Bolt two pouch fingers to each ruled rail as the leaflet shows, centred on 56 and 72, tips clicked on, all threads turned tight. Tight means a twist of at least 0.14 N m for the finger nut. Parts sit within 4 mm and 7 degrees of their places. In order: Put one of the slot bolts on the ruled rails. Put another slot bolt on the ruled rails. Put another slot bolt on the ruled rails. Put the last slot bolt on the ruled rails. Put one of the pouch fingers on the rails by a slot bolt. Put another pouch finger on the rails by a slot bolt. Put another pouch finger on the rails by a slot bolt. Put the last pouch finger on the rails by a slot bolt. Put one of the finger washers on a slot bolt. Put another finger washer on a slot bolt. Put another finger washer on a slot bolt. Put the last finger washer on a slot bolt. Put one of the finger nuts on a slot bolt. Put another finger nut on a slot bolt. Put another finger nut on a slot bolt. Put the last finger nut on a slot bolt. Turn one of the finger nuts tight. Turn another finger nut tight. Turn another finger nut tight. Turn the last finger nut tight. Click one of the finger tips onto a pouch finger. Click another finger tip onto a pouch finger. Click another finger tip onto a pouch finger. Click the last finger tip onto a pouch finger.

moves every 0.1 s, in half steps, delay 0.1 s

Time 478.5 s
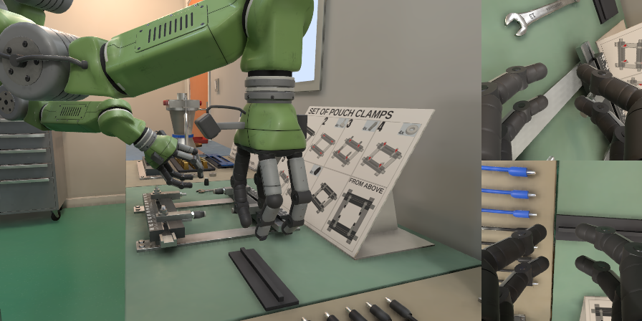C510 R510535348500600500459500591027t519478647i518521647m482522646r482478647e436486364 L470547468569563535571431484027t519521646i518478646m482478647r482522647e354499471

L499496538456430469500
L502496541456428469500
L504494542456428468500
L505496546459428466500
L506498549460428464500
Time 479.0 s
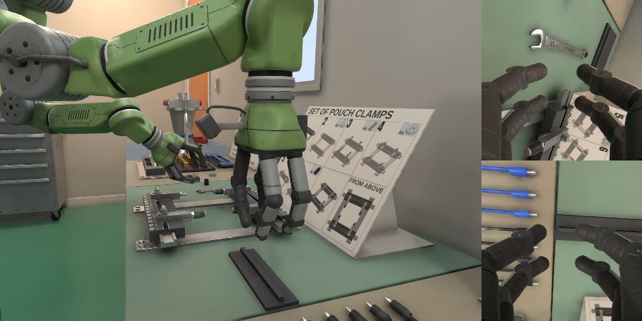C510 R510535348500600500459500591027t519478647i518521647m482522646r482478647e436486364 L470546479559563551537423551027t519521646i518478646m482478647r482522647e358502469

L508498549460432463500
L510498550462436463500
L507500551465440462500
L507502551467444461500
L505502551470448460500
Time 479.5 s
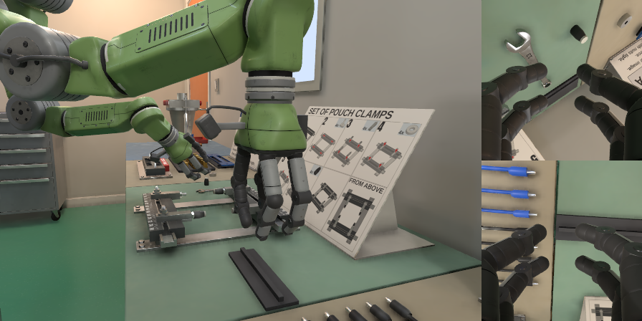C510 R510535348500600500459500591027t519478647i518521647m482522646r482478647e436486364 L472547492548564560474445579027t519521646i518478646m482478647r482522647e365505465

L506504549472454458500
L504504548476458460500
L502504547480462461500
L503506546483466464500
L502506543484470467500
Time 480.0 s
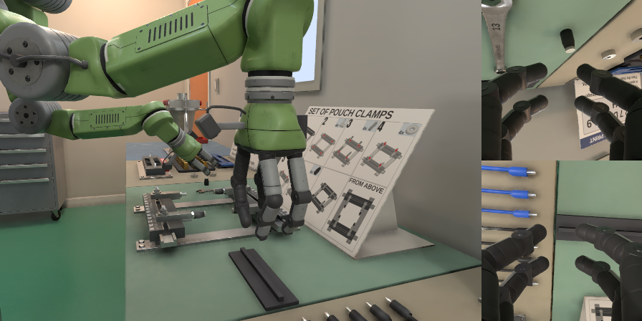C510 R510535348500600500459500591027t519478647i518521647m482522646r482478647e436486364 L474548505546561564430481569027t519521646i518478646m482478647r482522647e368507463

L502506537488476473500
L501504528492484480500
L498502516495492490500
L498500506498496495500
hold
